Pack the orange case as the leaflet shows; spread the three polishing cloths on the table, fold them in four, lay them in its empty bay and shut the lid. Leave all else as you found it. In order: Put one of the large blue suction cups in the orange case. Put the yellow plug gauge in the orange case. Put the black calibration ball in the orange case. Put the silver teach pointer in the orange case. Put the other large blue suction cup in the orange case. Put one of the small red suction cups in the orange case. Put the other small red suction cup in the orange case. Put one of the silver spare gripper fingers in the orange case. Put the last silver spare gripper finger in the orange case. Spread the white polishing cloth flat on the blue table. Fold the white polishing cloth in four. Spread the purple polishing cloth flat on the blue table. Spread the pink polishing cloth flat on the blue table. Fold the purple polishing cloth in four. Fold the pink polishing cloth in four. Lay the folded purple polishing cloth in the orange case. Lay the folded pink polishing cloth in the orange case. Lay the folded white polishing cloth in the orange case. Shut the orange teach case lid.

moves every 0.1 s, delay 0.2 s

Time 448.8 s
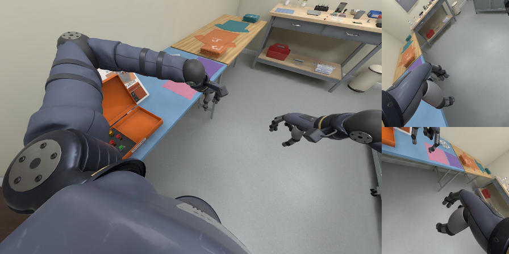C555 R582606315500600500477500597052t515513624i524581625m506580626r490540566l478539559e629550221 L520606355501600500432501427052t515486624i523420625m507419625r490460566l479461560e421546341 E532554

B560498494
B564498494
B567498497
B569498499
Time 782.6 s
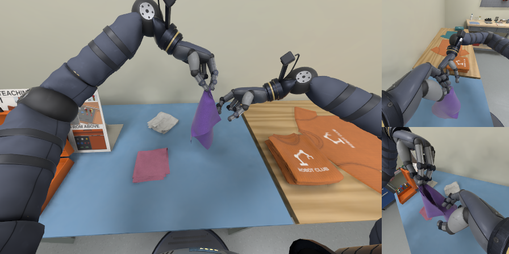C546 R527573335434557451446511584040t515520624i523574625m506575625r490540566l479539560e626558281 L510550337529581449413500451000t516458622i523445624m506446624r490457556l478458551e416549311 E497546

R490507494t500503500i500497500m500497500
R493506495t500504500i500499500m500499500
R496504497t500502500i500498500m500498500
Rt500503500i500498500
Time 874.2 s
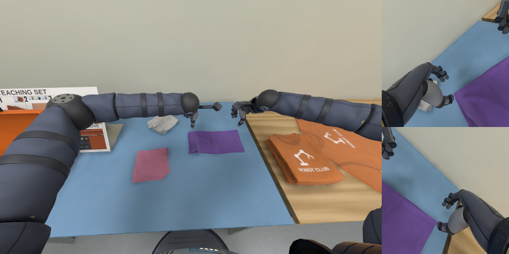C546 R556613371500600505484495599044t515517624i524576625m506576625r490540566l479539560e619552291 L500613367500600505498505400043t514483624i524424626m507424625r490460566l479461559e423555314 E497546

R499500500500496500500 L501501496500505500500
R498501500500493500500 L503501494499508500500
R497501500500490500500i500501500m500501500 L504502491499511500500i500499500m500499500
R496502501500487500500 L505502489499514500500
R495502501499486500500 L505502487499516501500
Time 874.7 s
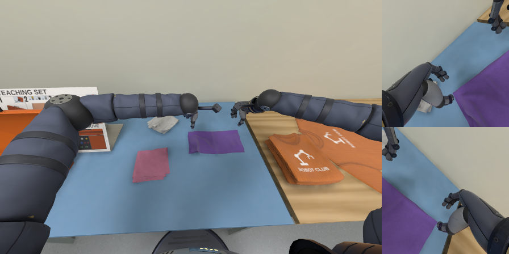C546 R556614371500600505478495597044t515517624i524576625m506576625r490540566l479539560e619552290 L501613366500600505492505400043t514483624i524424626m507424625r490460566l479461559e422556313 E497546

R494502501499485500500 L506502486499516501500
R494501501499484500500e499500501 L506503486499517500500t501501500e492498498
R495502501499484500500e497500504 L506503486499517500500
R495502501500484500500 L506502487499517500500
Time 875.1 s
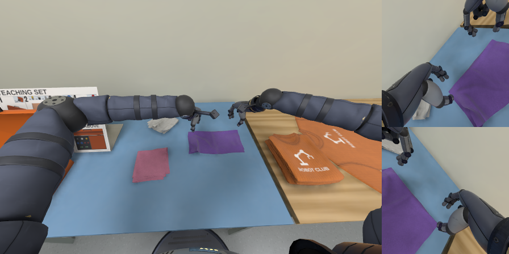C546 R554615372500600504459497591045t515517624i524577625m506577625r490540566l479539560e619553291 L503614361500600504470503405044t514483624i524423626m507423625r490460566l479461559e418556312 E497546

R494502500500484500500 L507503486499517500500
R494503500499484500500t500499500i500501500m500501500 L506504486499516500500
R494502501499484500500 L506502487499516500500
R494502501499483500500 L507502487499517500500i500499500m500499500
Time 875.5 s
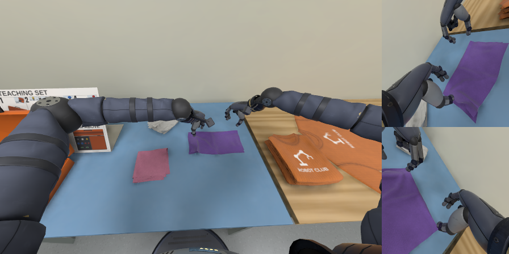C546 R551616372499600503438497579045t515517624i524577625m506577625r490540566l479539560e618554292 L506616355500600502447502415045t515483624i524423626m507423625r490460566l479461559e415556312 E497546

R493503500499483500500 L508503487499517500500
R492504499499484500500 L510505489499517500500
R490505498500484499500 L512507491499517500500
R488507497500484499500 L514508492499517500500
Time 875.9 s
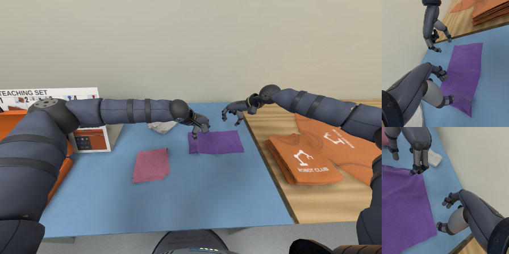C546 R549617372499600501421499562046t514516624i524577625m506578625r490540566l479539560e615557295 L509617349500600501428501431046t515483624i524423626m507422625r490460566l479461559e414557311 E497546

R486508496500484500500 L516508493500517500500
R483509496500484501500 L518508494500517499500
R482510495500484500500e487505512 L518509495500516499500
R481511494500484500500 L518510495500516499500e517511504
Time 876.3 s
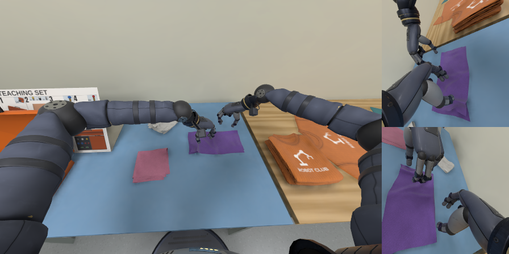C546 R544620371499600500409499541046t514516624i524577625m506578625r490540566l479539560e611561299 L515621346500600500413500451046t515483624i524423626m507422625r490460566l479461559e417559312 E497546

R481510495500485500500 L518510495500517499500e516511503
R481510494500485501500 L518509495501517499500
R483509495500487500500 L516509496501515500500
R486508496500489500500 L513507497500512500500
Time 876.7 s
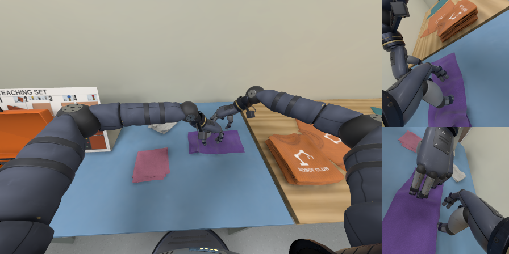C546 R536624369499600500402499519046t514516624i524577625m506578625r490540566l479539560e606563304 L523624344501600500404501474046t515483624i524423626m507422625r490460566l479461559e424563314 E497546

R489506497500491500500 L510505497500509500500
R493506497500494500500 L507505498500507500500
R496509498500497500500 L503510499500504500500
R499514500 L501514499
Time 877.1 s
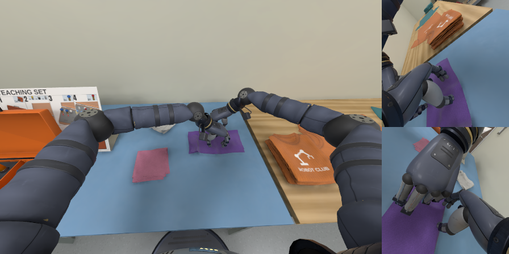C546 R530627367499600500400499502046t514516624i524577625m506578625r490540566l479539560e600566307 L529627342502600500400502492046t515483624i524423626m507422625r490460566l479461559e431568314 E497546

R500513500 L500513500
R500508500 L500508500
R500504500 L500505500
R500503500 L500504499
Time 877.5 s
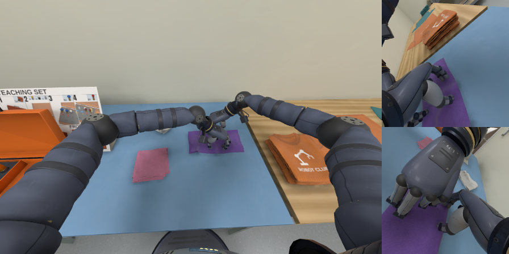C546 R529632366499600499400499499046t514516624i524577625m506578625r490540566l479539560e599569308 L530632342502600500400502496046t515483624i524423626m507422625r490460566l479461559e432572314 E497546

R500503500
Rt501500500
Lt500500501
hold
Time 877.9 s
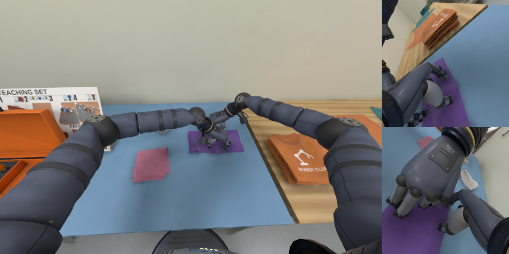C546 R529633367499600500400499499047t515516624i524577625m506578625r490540566l479539560e599569308 L530633342502600500400502496046t515484624i524423626m507422625r490460566l479461559e433573314 E497546

Li500501500
Rt501506500i500497500m500497500r500500499l500500499 Lt501494499i500504499m500503499
Rt501512499i499495500m500494499r500500497l501500497 Lt501488498i499506499m500506499r500500497l500500498
Rt501516498i499493499m500493498 Lt502484497i499508499m500508498l501500497
Rt501514497i499493499m500493498r500500497l501501497 Lt501487498m500506499r500500497
Rt501509498i500494499m500494499r500500497l501500497 Lt501491498i500506499m500505499r500500497l501499497
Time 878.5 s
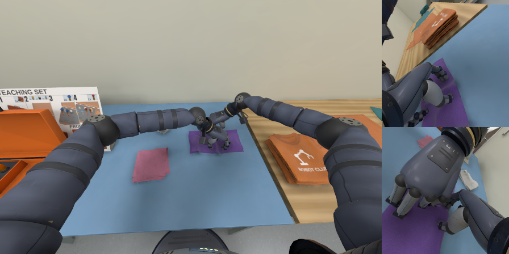C546 R529633367499600500400499499037t515522624i523574625m506574625r490540564l479539558e599569308 L530633342501600500400501496035t515477624i523427625m507426624r490460564l478461558e433572314 E497546

Rt500502500i500497500m500497500 Lt500498500i500503500m500503500r500500497
Rt500499501r500500497l500500498 Lt500501501m500502501r500500497l500500498
Rt499497502m500500501l500500498 Lt500503502r500500497l500500498
Rt500499501i500498501m500498501r500501498l500501499 Lt500501501i500502500m500501500r499499498l500499498
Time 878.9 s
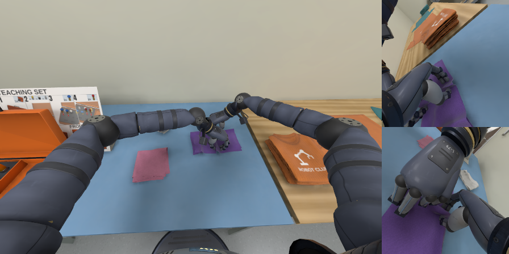C546 R529633367498600500400498499020t516532622i523568624m506567623r490540561l479539555e598569308 L530633342502600500400502496019t515467622i523433624m506432623r491460560l479460555e432573314 E497546

Rt500504499i500496500m500496500r500501498l500501499 Lt500498500i500503500m500503500
Rt500506498i500495499m500495499l500501499 Lt500497500i500504500m500503500r500499499l500499499
Rt500508498i500494499m500495499r499501498l500501498 Lt501493498i500505499m500505499r500499499l500499499
Rt500504499i500497499 Lt501494499
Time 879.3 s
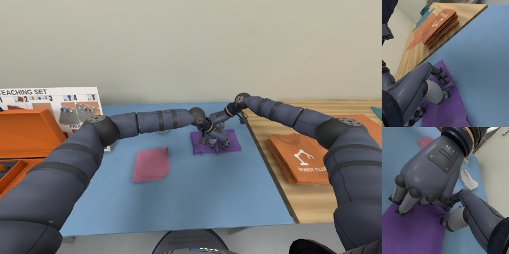C546 R529633367498600500400498499017t516533623i523565625m506565624r490541558l479540553e599569308 L530633342502600500400502496017t515467623i523435624m506434624r490459558l479459553e432573314 E497546

Rt500500501i500499500m500499500r500501499l500501499 Lt500498500i500502500m500502500r500499499
Rt500497502m500500501r500501499 Lt500503501i500499501r500499499
Rt499496502i500501501m500501501r500501500 Lt500505502m500499501r500499500
Rt499496501r500500502l501500502 Lr500500501l500501501
R500501500r500499503l501499503 Lt500504502m500499501r500500503l501501502
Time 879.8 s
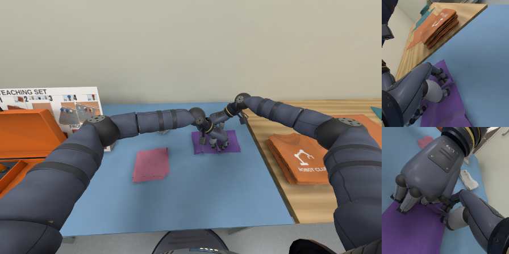C546 R529633367498600500400498499009t516537622i523562624m506561624r490542556l478541551e599570308 L530633342502600500400502496009t516463622i523439624m506438624r490458557l478458552e432573314 E497546

Rt500498501i500500501m500500501r500499504l501499503 Lt500502501i500500501m500500501r500501504l501501503
Rt500503500i500497500m500497500l500499502 Lt500497500i500503500m500503500
Rt501509498i500495499m500495499r500500499l500500499 Lt501492497i500506498m499506498r500500499l500501500
Rt501510497i500494498m500494498r500501497 Lt501491497i500506498m499506498l500500498
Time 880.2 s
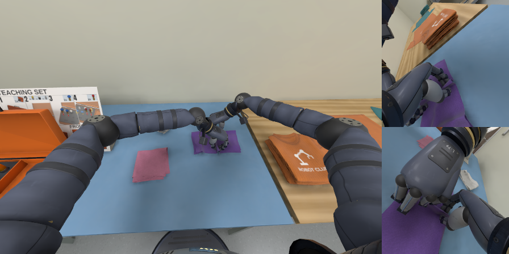C546 R529633367498600500400498499011t515535623i523561625m506562625r490541560l479540554e599569308 L530633342502600500400502495010t516464623i523439625m506438625r490459560l479459554e432573314 E497546

Rt501508497m500495498l500501498 Lt501493498m500505499r500500497
Rt500506498i499496499r500501498l500501498 Lr499499498l500499498
Rr500501498 Lm500503499r499499498
R500499500 L499499500t500494498i499504499m500503499l500499499
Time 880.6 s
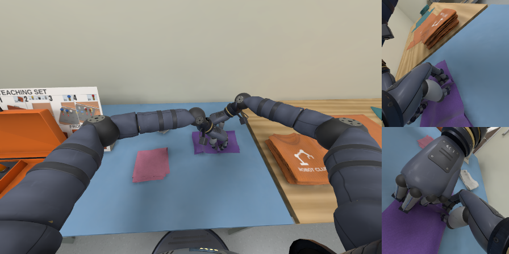C546 R529633367499600500400499499001t516541622i523557623m506557623r490542558l478541553e599569308 L530633342502600500400502496002t516459622i523443624m506442624r490459558l479460553e432573314 E497546

R500496500 L499497500r500499498l500499499
R500493500t501506498m500496499 L500494501t500493498i499505499m500504499r500499499
R499490500 L500490500
R499485500i500497499l500501499 L500485499e499488502
